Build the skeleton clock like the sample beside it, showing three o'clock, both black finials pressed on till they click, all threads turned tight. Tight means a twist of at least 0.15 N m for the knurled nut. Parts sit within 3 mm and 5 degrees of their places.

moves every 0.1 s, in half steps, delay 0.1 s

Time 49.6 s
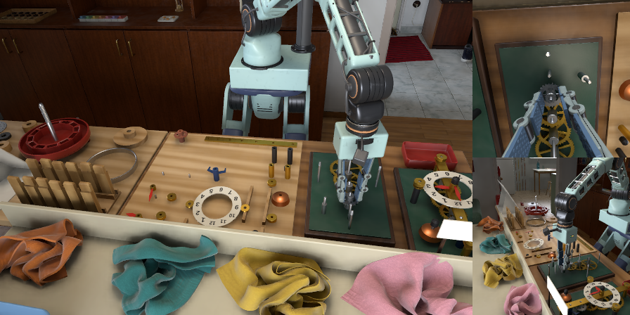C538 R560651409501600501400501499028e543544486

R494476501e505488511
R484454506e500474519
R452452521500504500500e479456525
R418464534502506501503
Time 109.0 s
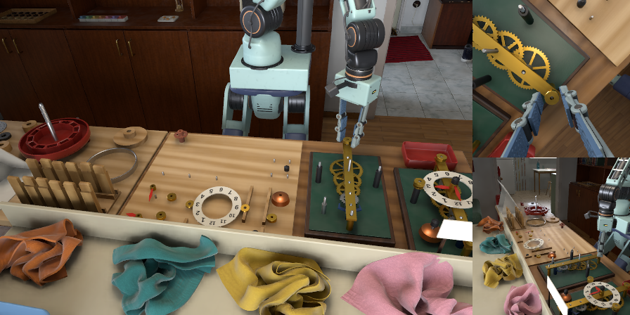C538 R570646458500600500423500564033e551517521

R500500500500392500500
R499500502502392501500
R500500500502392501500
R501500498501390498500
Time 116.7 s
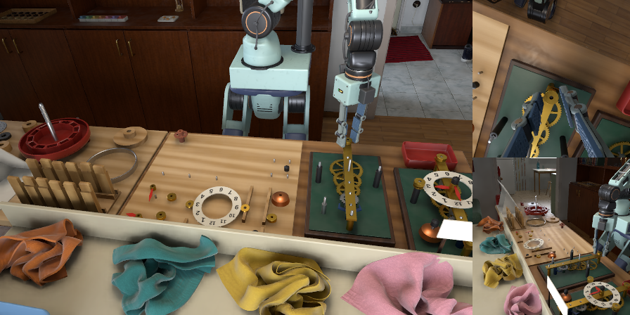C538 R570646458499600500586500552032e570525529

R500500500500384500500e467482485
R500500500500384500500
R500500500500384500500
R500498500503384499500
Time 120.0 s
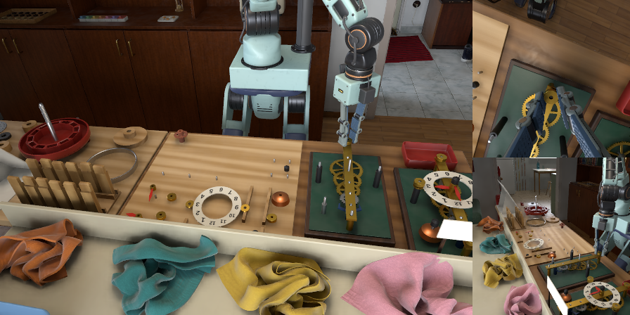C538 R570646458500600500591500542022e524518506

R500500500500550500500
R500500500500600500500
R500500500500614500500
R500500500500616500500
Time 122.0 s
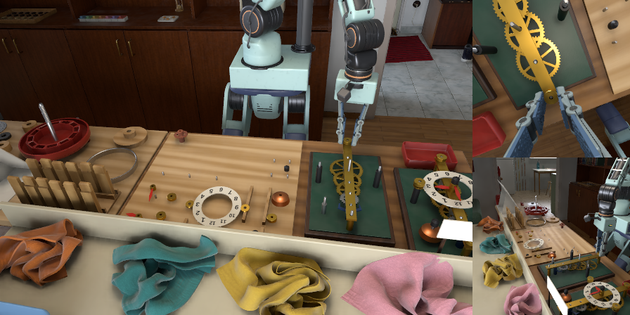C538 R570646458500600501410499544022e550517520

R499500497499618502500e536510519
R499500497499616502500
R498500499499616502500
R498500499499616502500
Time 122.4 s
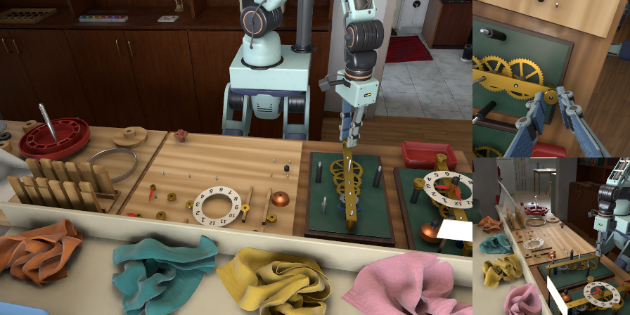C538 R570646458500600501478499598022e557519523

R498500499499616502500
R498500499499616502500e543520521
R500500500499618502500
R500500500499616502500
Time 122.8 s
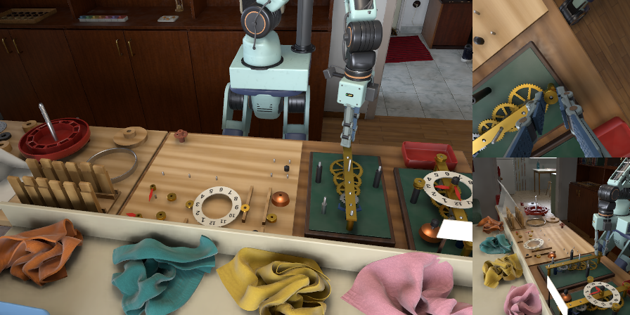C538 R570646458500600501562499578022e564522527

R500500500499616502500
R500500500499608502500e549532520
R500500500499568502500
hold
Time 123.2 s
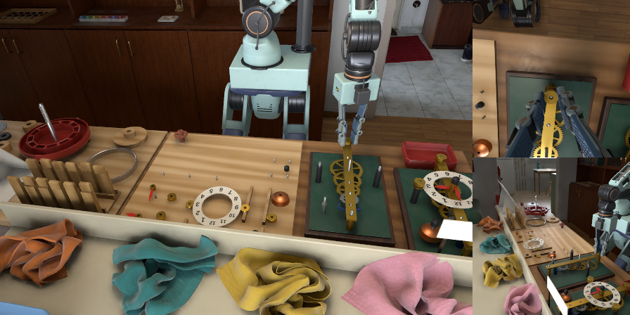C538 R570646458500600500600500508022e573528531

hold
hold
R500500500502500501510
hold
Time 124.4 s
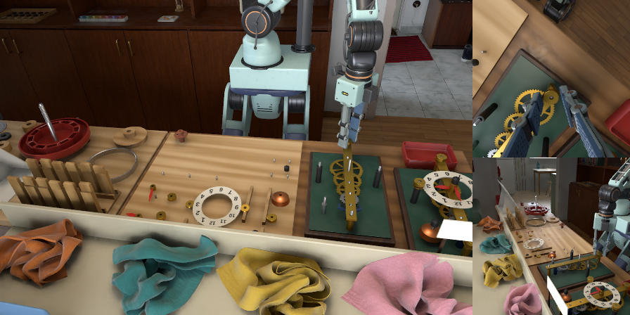C538 R570646458499600500575500567033e568524528

R500500500500384500500
R500498500501384498500
R500498500503386499500
R500500500500386500500
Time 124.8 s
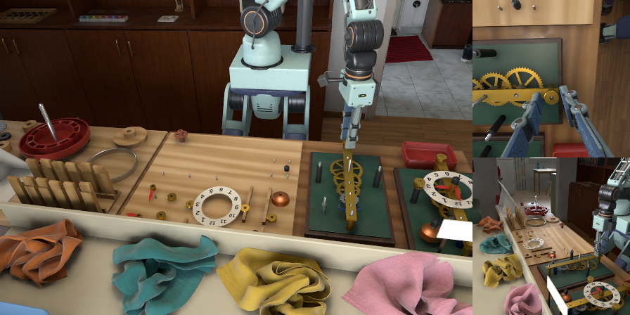C538 R570646458500600500485500599032e560520525

R500500500500386500500
R499500502500384500500
R501500498501386498500e476494486
R500500500502384501500
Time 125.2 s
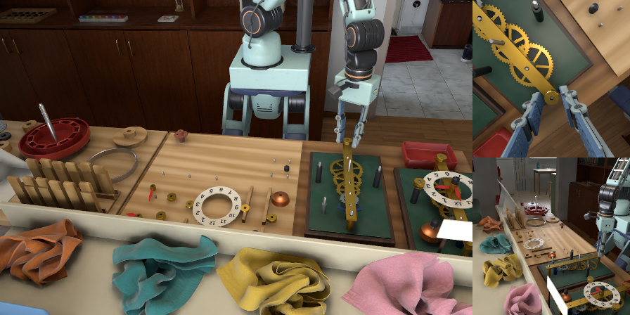C538 R570646458500600500414500552032e552518522

R500500500502384501500
R500500500500384500500
R500500500501386498500
R500500500501386498500
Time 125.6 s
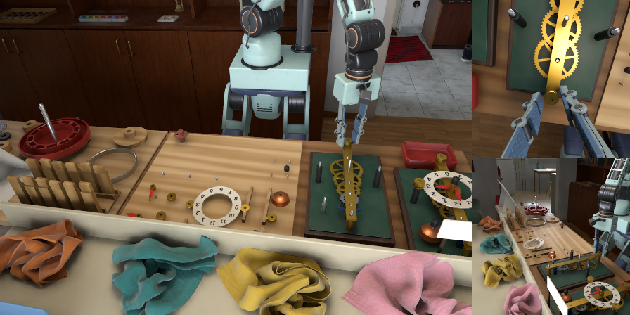C538 R570646458500600500406500467033e547517518

R500500500500386500500
R500500500500384500500
R500500500500386500500
R500500500500386500500
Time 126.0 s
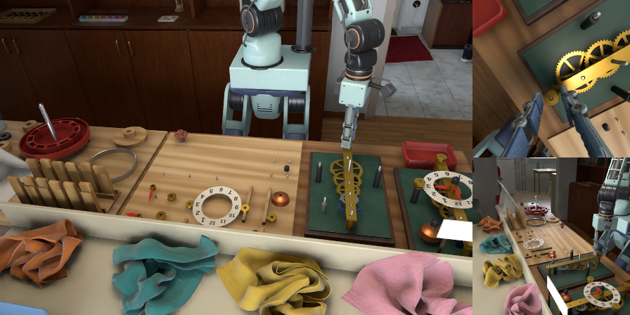C538 R570646458500600500465500406033e540516515

R500500500502384501500e482500488
R500500500502384501500
R500500500500384500500
R500500500501384498500
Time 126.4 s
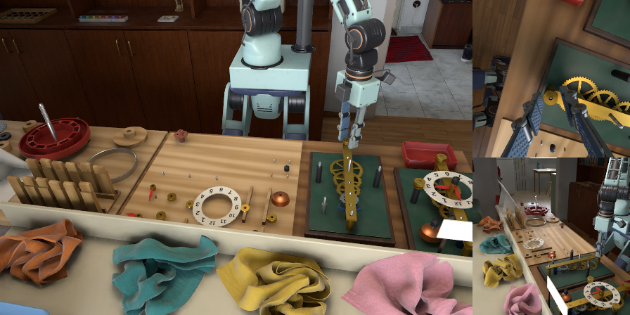C538 R570646458499600500550501413032e536516512

R500500500501384498500
R500502500500386500500
R499500502500386500500
R500500500500384500500e477506487
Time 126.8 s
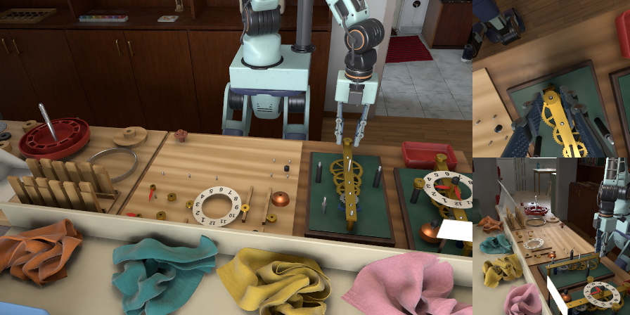C538 R570646458500600500599500483033e529517508

R500500500500412500481
R502500501500458500500
R500500500
hold
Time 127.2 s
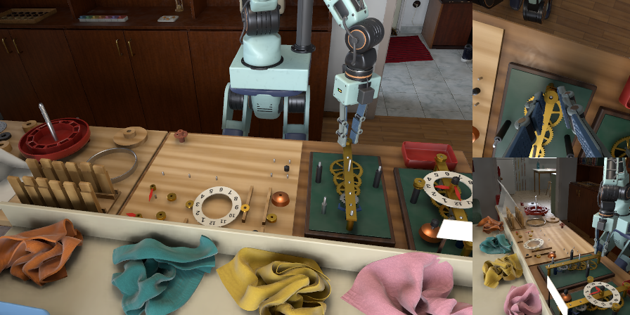C538 R570646458499600500594500535025e525518507

hold
hold
hold
hold
R500500500500546500500
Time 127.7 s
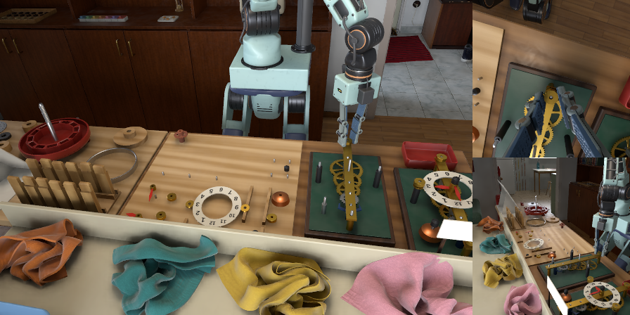C538 R570646458500600500594500534024e525518507

R500500500500594500500
R500500500500608500500
R500500500500608500500
R500500500500610500500
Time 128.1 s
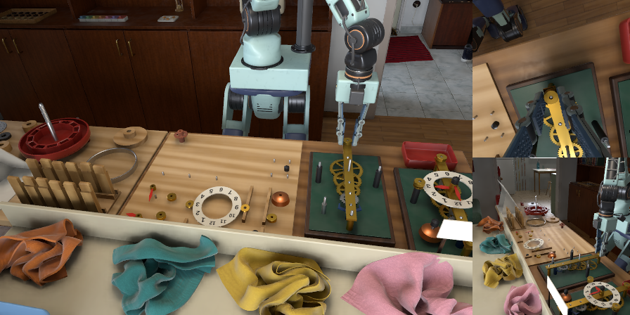C538 R570646458499600500598501480024e529517509

R502500501500610500500
R502500501500610500500
R503500499500610500500e531496518
R503500499499610502500
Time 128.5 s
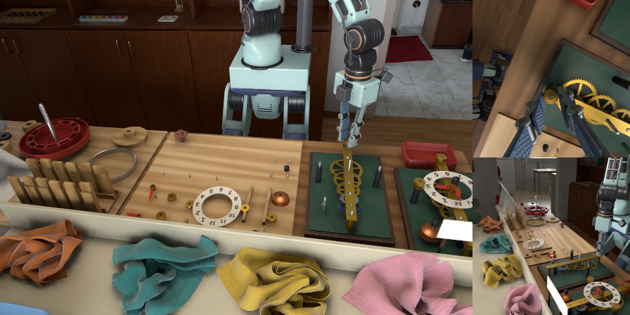C538 R570646458500600501541501409024e534516511

R503500499499610502500
R503500499498610499500
R501500498498608499500
R501500498497608501500
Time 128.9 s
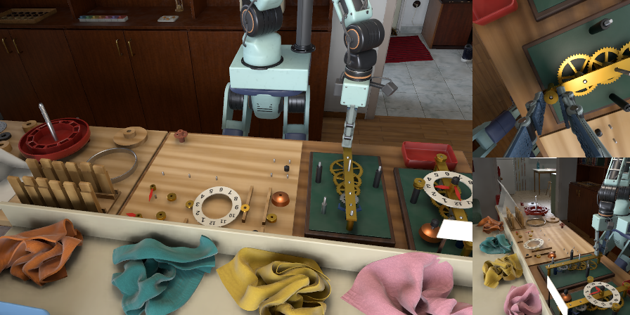C538 R570646458500600501459501409024e540516515

R501500498499610502500
R501500498500610500500
R501500498498610499500
R501500498497610501500e531504518
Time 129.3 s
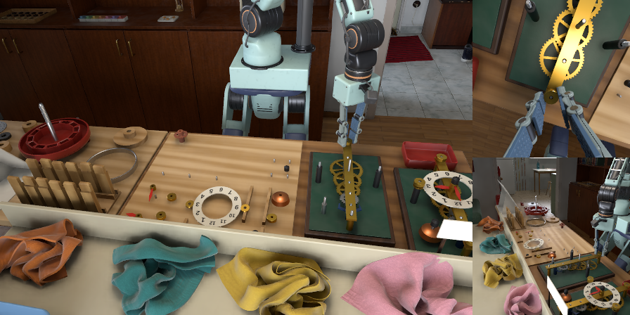C538 R570646458500600501405500469024e545517517

R501500498499610502500
R499500497499610502500
R499500497499612502500
R499500497499610502500
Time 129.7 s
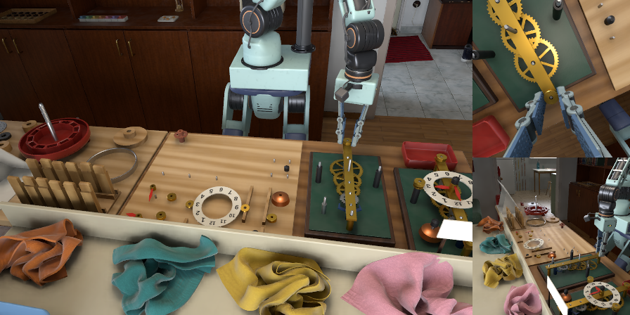C538 R570646458500600501413500550024e551518521

R499498497499610502500
R499498497499610502500e537512520
R499498497499610502500
R498498499499610502500
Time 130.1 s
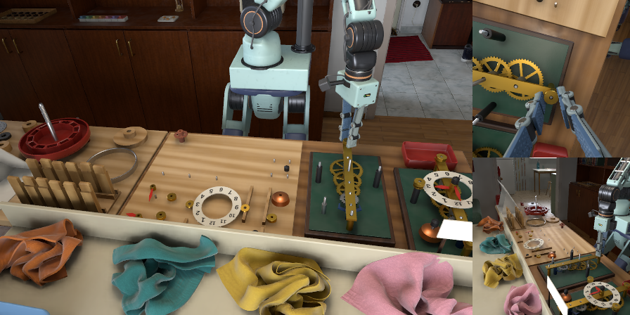C538 R570646458500600501480499598024e558520524

R498498499499610502500
R498498499499610502500
R500498500499610502500
R500500500500610500500e542522520
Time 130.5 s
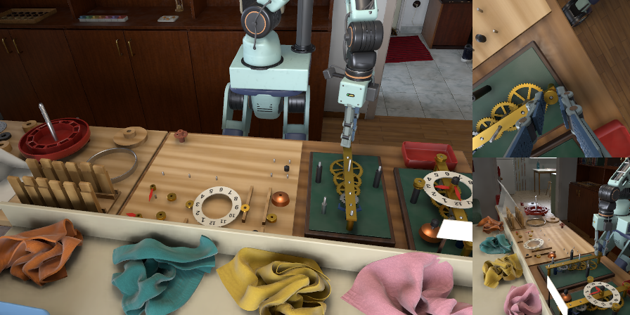C538 R570646458500600501559500581023e565523527

R500500500497604501500
R500500500499566502500
R500500500500524500500
hold
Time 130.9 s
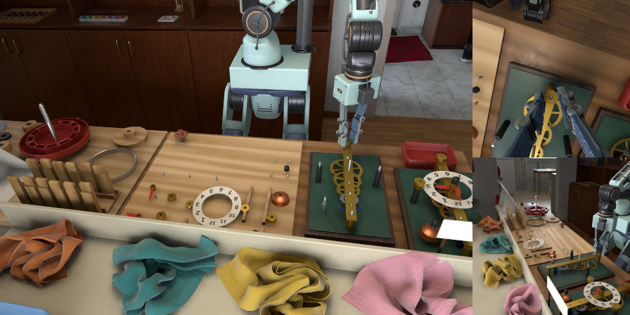C538 R570646458500600500594500534024e573527530

hold
R500500500500530500500
R500500500500554500500
R500500500500542500500
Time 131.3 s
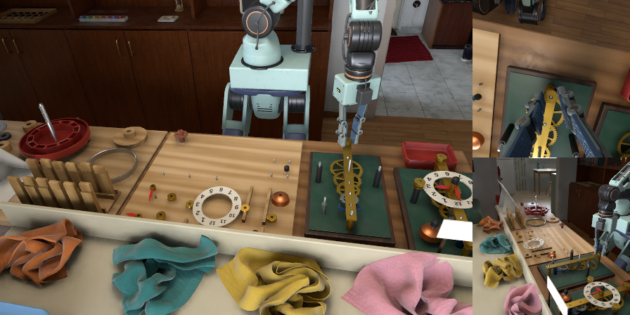C538 R570646458500600500598500520024e573528531

hold
hold
R501500503500500500510
hold
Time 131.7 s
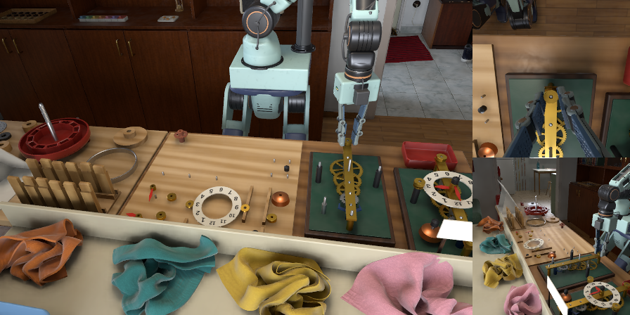C538 R570646458500600500600500507024e575529531

hold
hold
R498496499
R498474499502498501500e502498511
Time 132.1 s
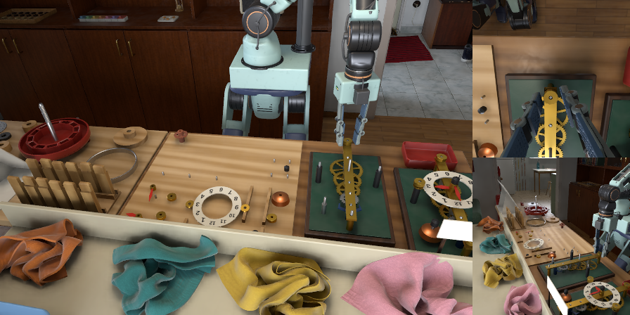C538 R570646458500600500600500507034e575529532

R496454495502490501500e504498519
R483456482500458500500e487488501
R466468468500426500504
R457482460500412500500
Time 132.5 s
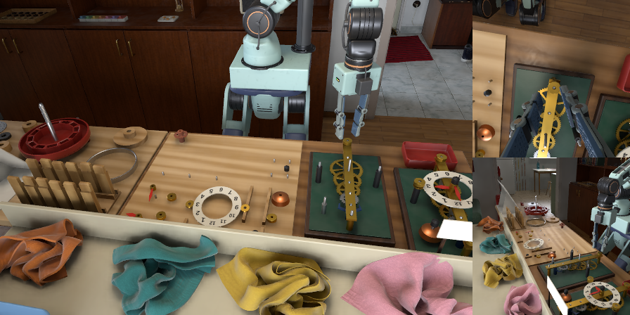C538 R567638456500600500596500529034e574527533

R458492458500408500500
R462498460500408500500
R460500459500406500500
R460502459500408500500
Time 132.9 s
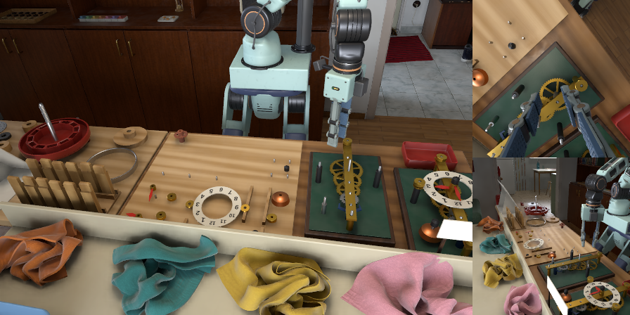C538 R558636446500600501554500584038e564524524

R459504461500408500500
R459506461500406500500e466502461
R462506460498408499500e468504462
R462508460500406500500
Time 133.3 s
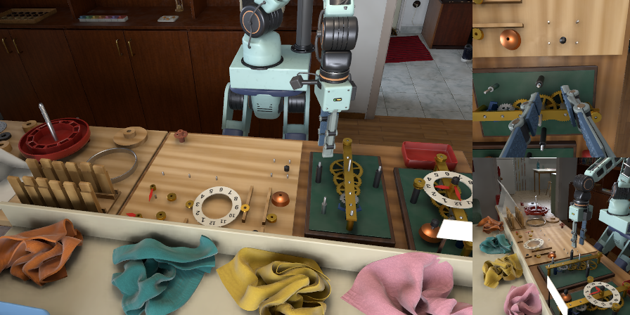C538 R549637438499600500487499599038e556523514

R459508461500406500500
R459510461500408500500
R459512461500408500500
R459514461500406500500
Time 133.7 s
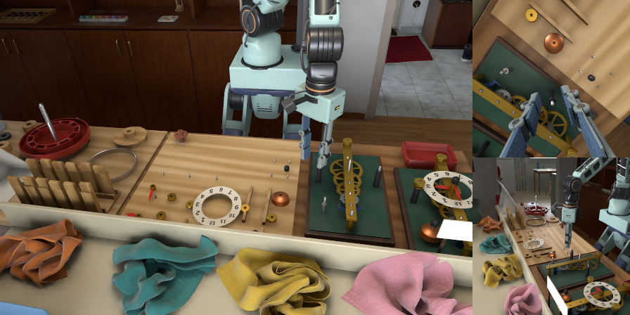C538 R540639429499600500425499567038e547525505

R459512461500408500500
R460512459498408499500
R460516459499408497500e461520465
R459518461500408500500
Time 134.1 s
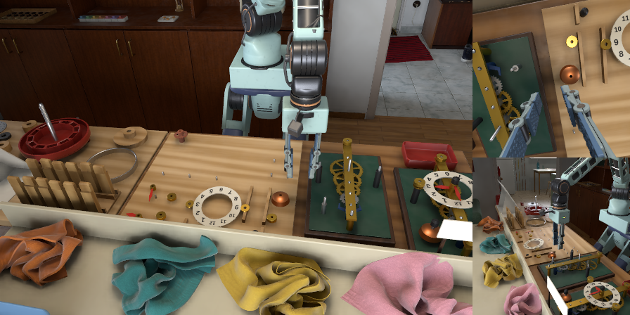C538 R531642420500600500400500502038e537528497

R460520462500406500500
R462520460500408500500
R459522461498408499500
R459528461498406499500
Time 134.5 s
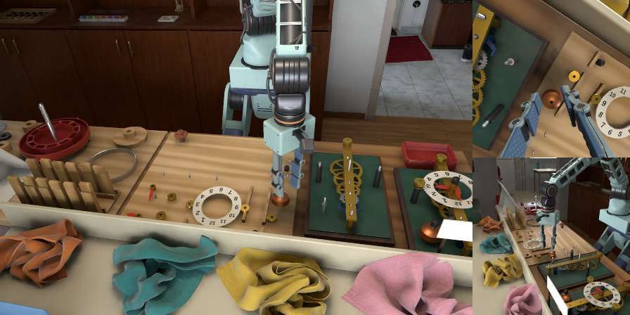C538 R523647411500600501423501437038e528534489

R460532462498412499500
R469538467499428502500
R478538478499448502500
R491524489498472499500
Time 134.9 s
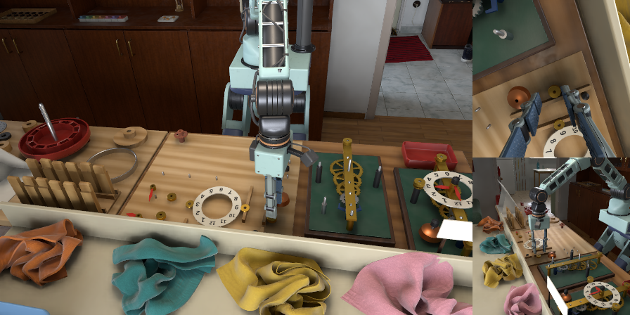C538 R515654404500600501472501404038e518542481

R495508497498492499500
hold
hold
hold
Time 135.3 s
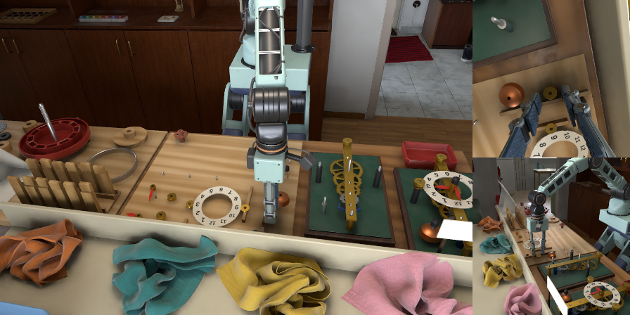C538 R514656403500600500480500402038e516545480

hold
R504512501
R508522503
R506526502
R503518499500500500475
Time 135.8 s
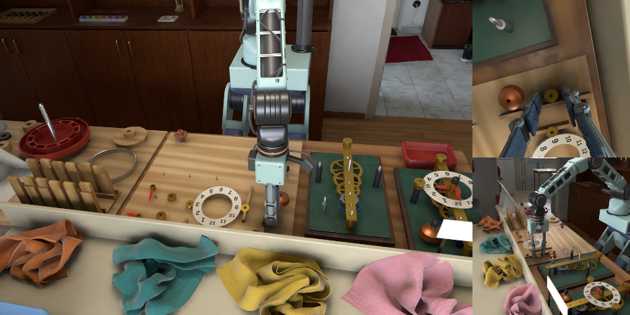C538 R515659403500600500479500402038e517546479

R500510500
hold
hold
hold
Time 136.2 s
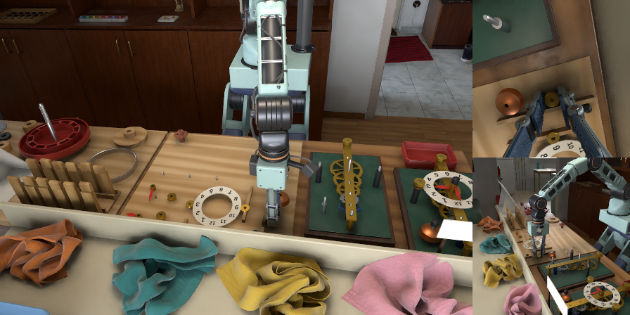C538 R515661403500600500479500402025e517547479

hold
R500496500
R501480498500498500500
R504462498500494500500
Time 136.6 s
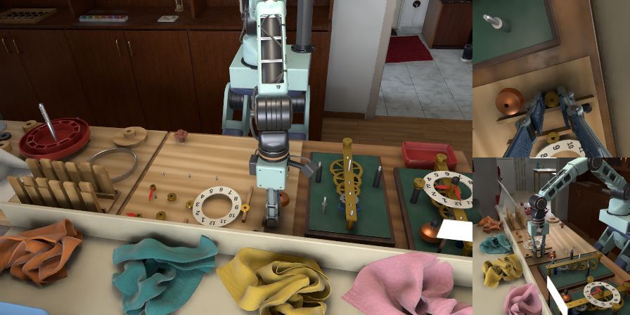C538 R515661403500600500479500402024e517547479

R520440494500474500500
R542426491500448500500e514478514
R560432485502426501500
R571450482502412501500
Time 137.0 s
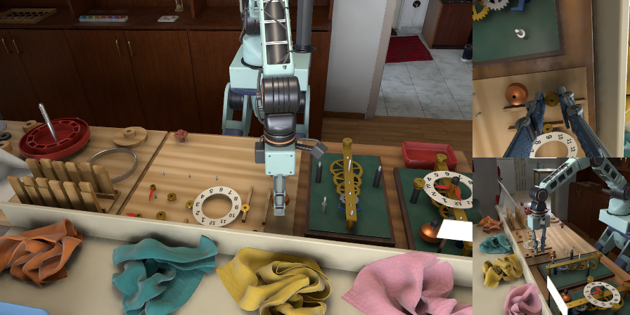C538 R520649402501600500501500400024e518542482

R575464480500406500500
R577472481500406500500
R578482480500404500500
R575490480501404498500
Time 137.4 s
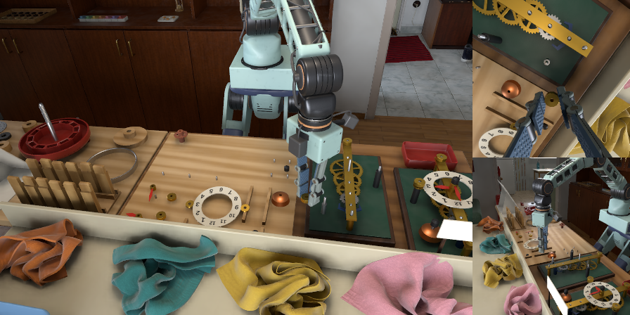C538 R536640398500600501565501424024e522545480

R574498482499406497500
R574506482498410499500
R558516485500430500500
R535522490500456500500
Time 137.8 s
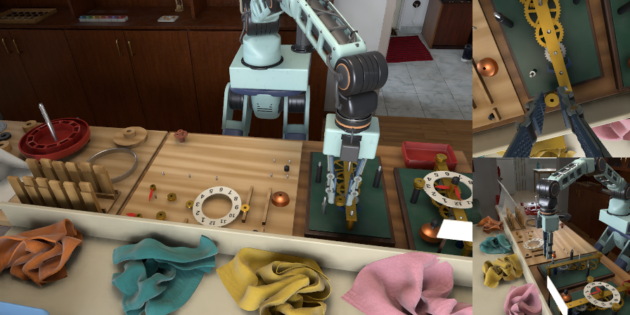C538 R551638394500600501597500477024e527553476

R515516495499478497500
hold
hold
hold
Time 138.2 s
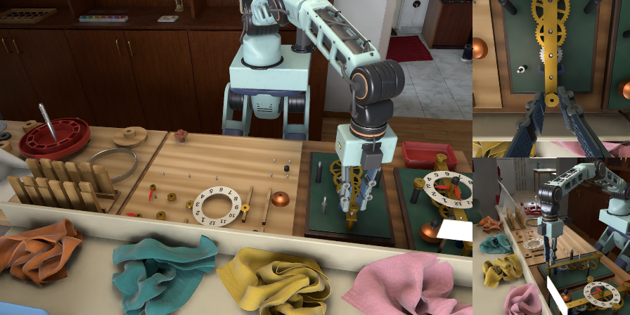C538 R557642392500600501600500506024e529558474

R499504502
R499508502
R499510502
R500508500
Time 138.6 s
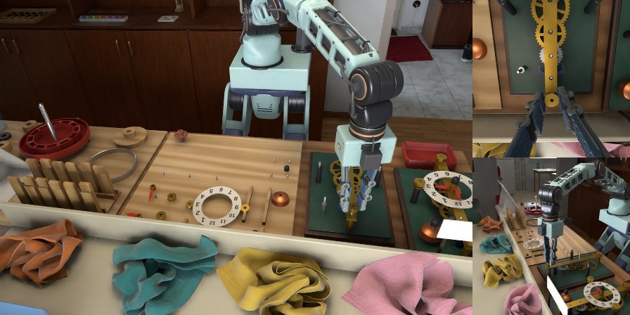C538 R557643393501600501600499506024e529558474

R500510500499500502500
R500510500
R500508500
hold
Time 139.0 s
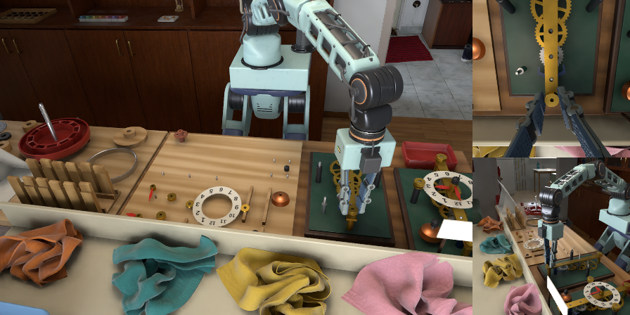C538 R557645393500600500600500506024e529558474

hold
R503502499500550500500
R504500498500598500500
R504500498500614500500
